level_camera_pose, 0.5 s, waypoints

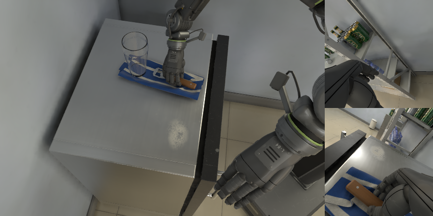R 69 757 552, 20 98 -8, -37 0 -93, 19, tips 13 22 104, 17 54 105, 3 53 105, -10 53 102, -23 50 92. L 143 456 134, 0 100 0, 83 0 56, 81, tips 13 10 103, 18 -89 104, 3 -90 105, -11 -90 102, -24 -88 86. Camera 775, 1 87 50, 100 -1 0
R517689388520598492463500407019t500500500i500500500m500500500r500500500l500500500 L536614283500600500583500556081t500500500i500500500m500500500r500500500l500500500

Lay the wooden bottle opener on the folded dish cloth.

R517689388520598492463500407021t500498500i500501500m500501500r500501500l500501500
